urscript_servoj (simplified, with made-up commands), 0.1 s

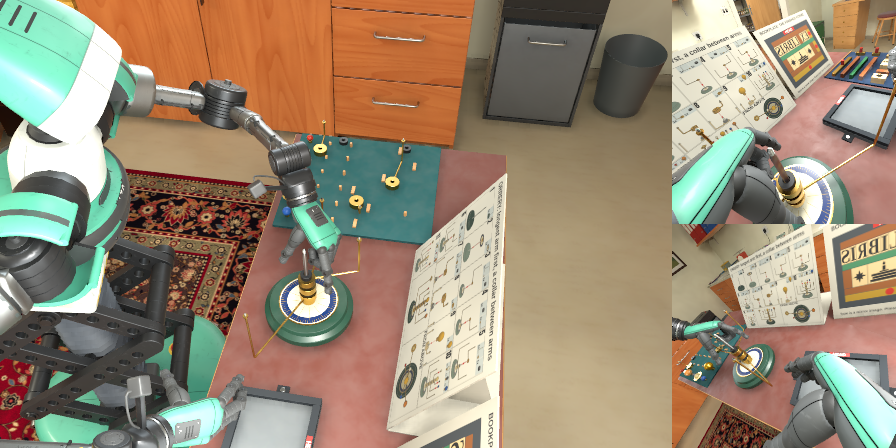R joints 107 134 -107 128 -45 59 -172, 296 -336 923, -8 88 -48, 96 -5 -27, 96, tips 15 -12 123, 21 106 124, 4 106 125, -13 107 122, -28 104 102. L joints 68 25 -62 103 65 -65 30, 468 -97 873, -25 -26 -93, -72 70 0, 71, tips 15 12 123, 16 -105 123, 6 -44 74, -10 -40 66, -21 -39 59. Torso joints 189. Base. Camera 493 -870 1869, 3 67 -74, 100 -7 -2
right: servoj([1.8699, 2.3313, -1.8595, 2.2258, -0.7850, 1.0272, -3.0078])
right: rq_move(0)
right: set_thumb([0.015, -0.012, 0.123])
right: set_index([0.021, 0.106, 0.124])
right: set_middle([0.004, 0.106, 0.125])
right: set_ring([-0.013, 0.107, 0.122])
right: set_little([-0.028, 0.104, 0.102])
left: servoj([1.1876, 0.4318, -1.0908, 1.8027, 1.1316, -1.1353, 0.5193])
left: rq_move(67)
left: set_thumb([0.015, 0.012, 0.123])
left: set_index([0.016, -0.105, 0.123])
left: set_middle([0.006, -0.044, 0.074])
left: set_ring([-0.010, -0.040, 0.066])
left: set_little([-0.021, -0.039, 0.059])
set_torso([0.189])
set_base([0.000, 0.000, 0.0000])

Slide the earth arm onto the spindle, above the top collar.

left: servoj([1.1934, 0.4344, -1.0845, 1.7998, 1.1418, -1.1406, 0.5134])
left: rq_move(90)
left: set_thumb([0.015, 0.003, 0.124])
left: set_index([0.015, -0.095, 0.125])
left: set_middle([0.006, -0.044, 0.073])
set_base([0.000, 0.000, -0.0001])
